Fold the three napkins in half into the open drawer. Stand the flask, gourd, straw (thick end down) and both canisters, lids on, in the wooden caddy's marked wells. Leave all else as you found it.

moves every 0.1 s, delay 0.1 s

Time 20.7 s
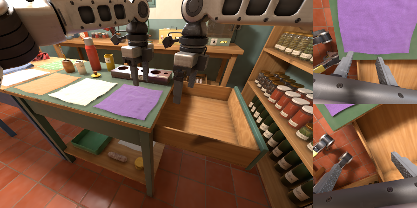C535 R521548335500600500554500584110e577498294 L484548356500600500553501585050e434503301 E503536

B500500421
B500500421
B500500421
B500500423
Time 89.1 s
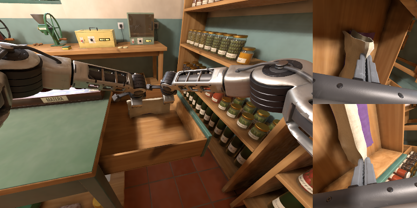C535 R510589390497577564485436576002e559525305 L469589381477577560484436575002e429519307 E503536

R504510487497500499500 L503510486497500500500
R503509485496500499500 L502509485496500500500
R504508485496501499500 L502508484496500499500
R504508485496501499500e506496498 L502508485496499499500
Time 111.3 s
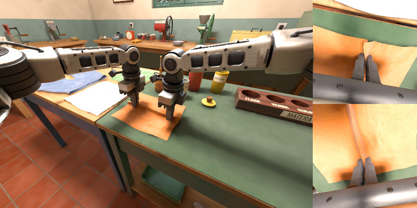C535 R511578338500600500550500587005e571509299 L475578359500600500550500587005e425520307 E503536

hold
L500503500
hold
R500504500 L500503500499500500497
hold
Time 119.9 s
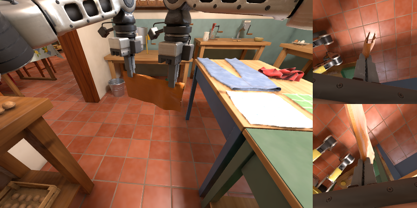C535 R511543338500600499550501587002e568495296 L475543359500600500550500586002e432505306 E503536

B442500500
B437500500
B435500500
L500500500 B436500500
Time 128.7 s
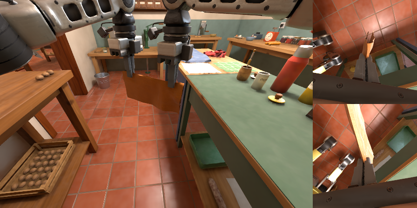C535 R511543338500600499550501587002e570495294 L474543359500600500550500586002e434505308 E503536

B451496579
B451496579
R500500500 L500500500 B452496577
B455497573
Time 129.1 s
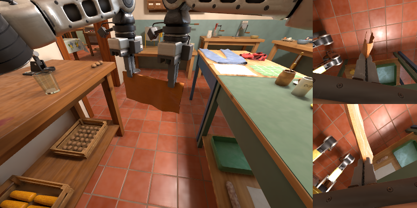C535 R511543338500600499550501587002e570495294 L474543359500600500550500586002e434506308 E503536

L500500500 B458497568
R501500500 B462498562
B467498554
R501500500 B472499545
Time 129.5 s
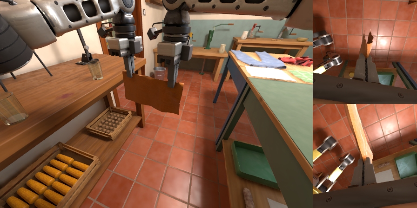C535 R511543338500600499550500587002e569496294 L474543359500600500550500586002e433506307 E503536

L501500501 B478499535
B485500525
L501500501 B492500513
R502501501 L502501501
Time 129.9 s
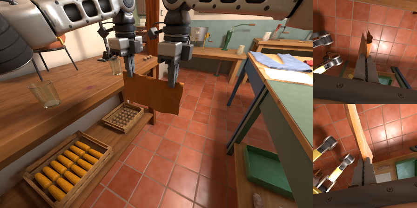C535 R511543338500600500550500587002e568496294 L474542359500600500550500586002e432506304 E503536

B500500495
B501500489
B500500484
B500500479
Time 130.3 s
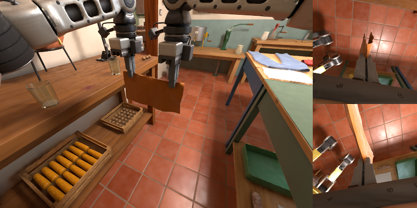C535 R512543338500600499550501587002e567496294 L475543359500600500550500586002e431506303 E503536

B500500473
R501500500 B500500468
B499500462
B499500457
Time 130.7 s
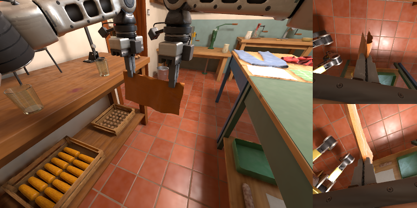C535 R512543338500600499550501587002e567496295 L475543359500600500550500586002e431506303 E503536

L501500500 B500500453
B500500448
B500500443
R501500499 B500500439
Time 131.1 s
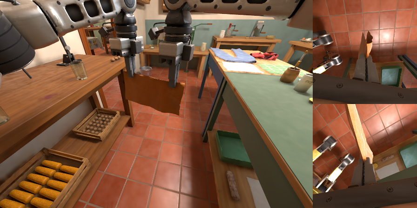C535 R512543338500600499550501587002e566496295 L475543359500600500550500586002e430506302 E503536

B500500436
B500500432
B500500428
B500500425
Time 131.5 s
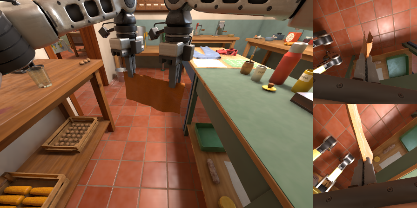C535 R512543338500600499550501587002e566496295 L475543359500600500550500586002e430506302 E503536

B500500423
L501499500 B500500420
B500500418
B500500417
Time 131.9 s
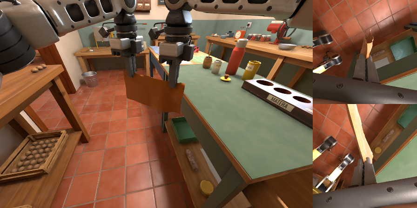C535 R512543338500600499550501587002e566496296 L475543359500600500550500586002e430506301 E503536

L500500500 B500500416
B500500414
R501500500500501500500 L500500500500501500500 B500500414
B500500414
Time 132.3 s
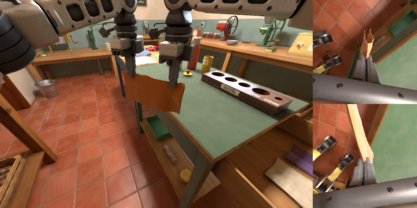C535 R512543338500600499550501587002e566496296 L475543359500600500550500586002e430506301 E503536

B500500414
B500500415
B500500416
B500500417
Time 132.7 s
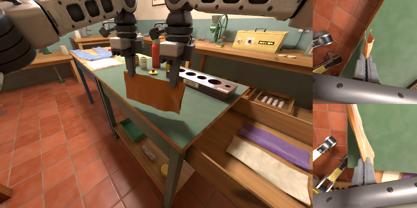C535 R512543338500600499550501586002e566496296 L475543359500600499551500586002e430506302 E503536

B500500419
B500500421
B500500423
R499499500 B500500426
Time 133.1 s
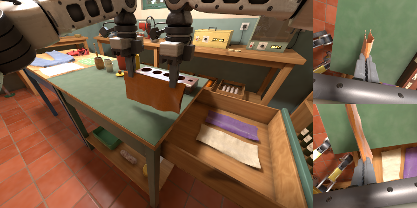C535 R512543338500600499550501586002e566496295 L475543359500600500551500586002e430506302 E503536

B500500429
B500500433
B500500437
L499500500 B500500441
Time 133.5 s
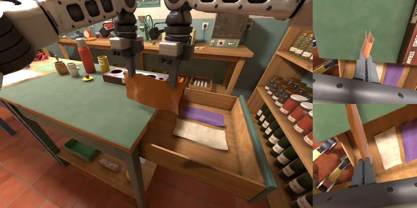C535 R512543338500600499550501586002e566496295 L475543359500600500551500586002e431506302 E503536

B500500445
B500500449
B500500453
B500500459
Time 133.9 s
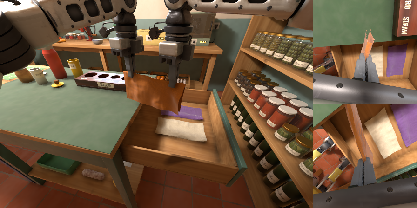C535 R512543338500600499550501586002e567496295 L475543359500600500551500586002e431506302 E503536

B500500464
R499500500 B500500469
L499500500 B500500475
B500500480
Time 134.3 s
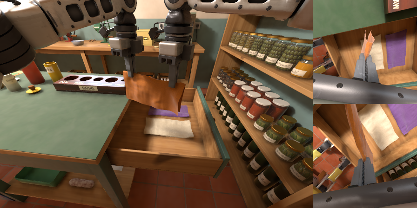C535 R512543338500600499550501586002e567496294 L475543359500600500551500586002e431506303 E503536

B500500486
R499500500500499500500 L499500500500499500500 B500500491
hold
hold
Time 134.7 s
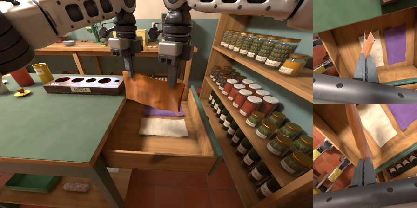C535 R511543338500600499550501587002e568496294 L475543359500600500550500586002e432506304 E503536

hold
hold
hold
hold
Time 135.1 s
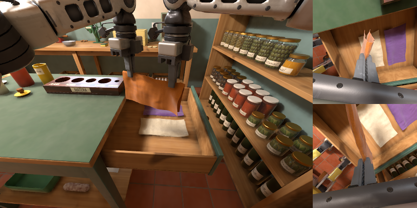C535 R511543338500600499550501587002e568496294 L474543359500600500550500587002e432506304 E503536

hold
hold
hold
hold
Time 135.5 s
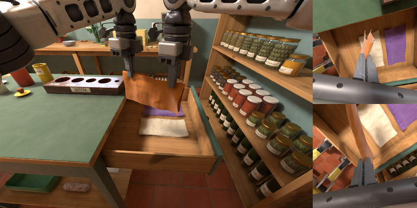C535 R511543338500600499550501587002e568496294 L474543359500600500550500587002e432506304 E503536

hold
hold
hold
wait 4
R502502497500498500500 L502503494500498500500
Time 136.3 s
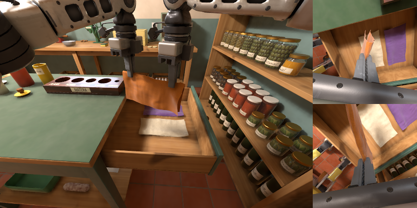C535 R511543338500600499550501587002e568496294 L474543359500600500550500587002e432506304 E503536

R505505494500496500500 L503505488500496500500
R508509491500493500500 L505508481500493500500
R510511488500491500500 L507510476500491500500
R511512487500491499500 L507512474500490501500
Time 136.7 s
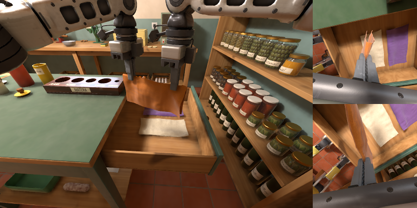C535 R513545336500600500544500590002e571496293 L476545354500600500545500589002e428506303 E503536

R511512487500491499500 L507512474500490501500
R511512487500490500500 L507512474500491500500e488499496
R512512487499490500500 L507512473500491500500e488498495
R511512487499490499500 L507512473499490500500e491498496
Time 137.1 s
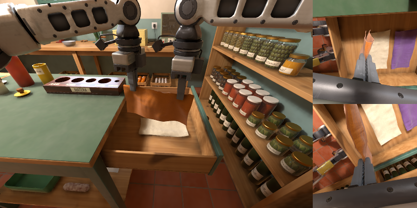C535 R518550330500600500531500595002e579498292 L479550343499600501532500595002e421506301 E503536

R511512487500491499500 L507512474499490500500
R511511487500491500500 L507512474500490500500
R511512487500490500500 L507512474500490501500
R510514488500491499500 L506514477500491501500
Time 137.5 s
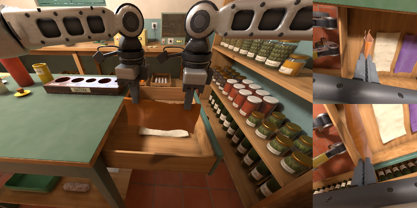C535 R523555324501600500517500599002e586500290 L482555331499600500517500599002e418506300 E503536

R508517489499492499500e509504497 L504517479499492500500
R505521490498495499500 L503521483498495500500
R502524491497498499500 L501524487496498502500
R501527492496500499500 L501527490496500502500
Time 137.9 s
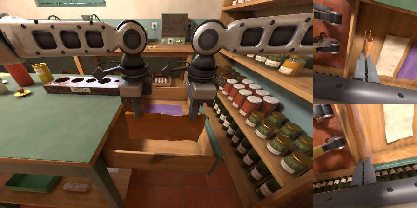C535 R527563319502600499506501600002e590503289 L484563322498600499506501600002e417508300 E503536

R500528491495500499500 L500528491496500502500e502509504
R499528492496500498500 L499528492496500502500
R500529493496500498500 L500528493496500502500
R500529493496500498500e494510507 L500529494496500503500
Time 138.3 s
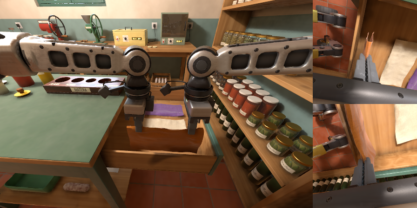C535 R527574316504600493505507600002e590508292 L484575318495600493506507600002e418512302 E503536

R500528494496500497500 L499529494496501504500
R500523496497500497500 L499523496497501503500
R500517498497500498500 L500516498498500502500
R500508499 L500508499
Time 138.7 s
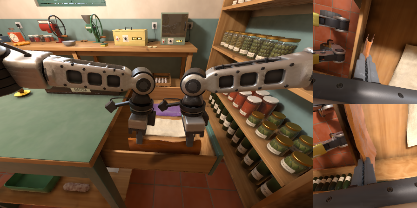C535 R527586313508599487506513599002e587513295 L484586316490599487506513599002e421518305 E503536

R500502499500499499500 L500503499500500501500
hold
hold
hold
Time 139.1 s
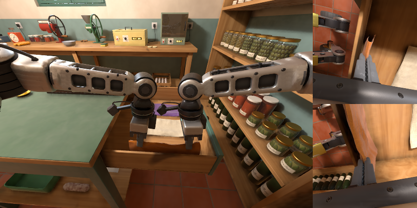C535 R527588313510599486505514599002e586514296 L484589315489598487506514599002e422519305 E503536

hold
hold
hold
hold
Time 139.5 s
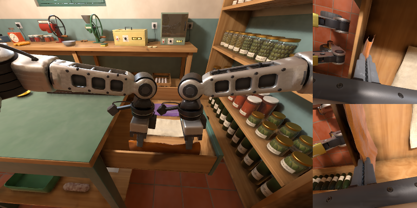C535 R527588313510599486505514599002e586514296 L484589315489598487506514599002e422519305 E503536

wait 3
R500501500
R500503502499500500500 L500502502
R501506504 L500506504499500500500
R501509507498501500500 L500509507498500500500
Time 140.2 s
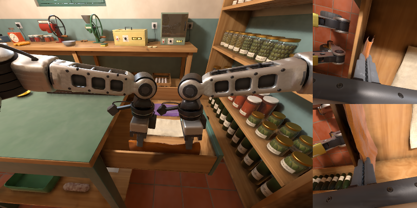C535 R527589313510598485505514599002e586514296 L484589316489598487506514599002e422519305 E503536

R501510510497501500500 L501509510497500500500
R501509513496500500500 L501508513497500501500
R501507515496500500500 L501507514496500501500
R501506515497500500500 L500506515496500500500e509504503
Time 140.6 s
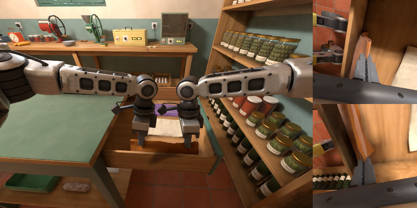C535 R527593317509598481506518598002e584518298 L485592320488598483506518598002e424522307 E503536

R501506514497500500500 L500507515496500500500
R501508513497500500500 L501508513497500500500
R502510513496500500500 L501510512497500500500
R501512512496500500500 L501511512497500500500
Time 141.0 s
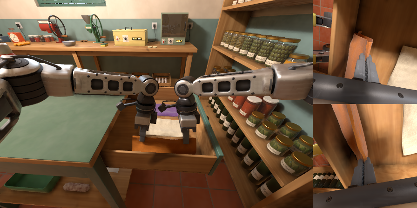C535 R527596323509597476506524597002e581522300 L485596326488597477506524597002e428525308 E503536

R501512511497500501500 L501512511497500501500
R501512511497500500500e490508504 L500512511497500501500
R501512511497500500500e489508504 L500512511497500500500
R501513510497500500500e489509504 L500513511497500500500
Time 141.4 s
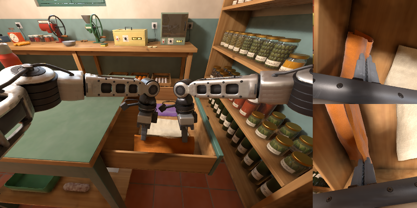C535 R528601328509595471506529596002e577527302 L485601331488595472505529596002e433530309 E503536

R501513510497500500500 L501513510497500501500
R501513509497500500500 L501513509497500501500
R501514508498500500500 L500514509497500500500
R501514508498500500500 L500515508497500500500
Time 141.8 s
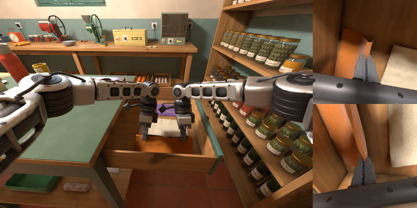C535 R528606333508594466506534594002e572531303 L485606335487594468505533594002e438535310 E503536

R501514509497500500500 L500514508498500500500
R500512507 L500511507
R500508505499500500500 L500508505499500500500
hold
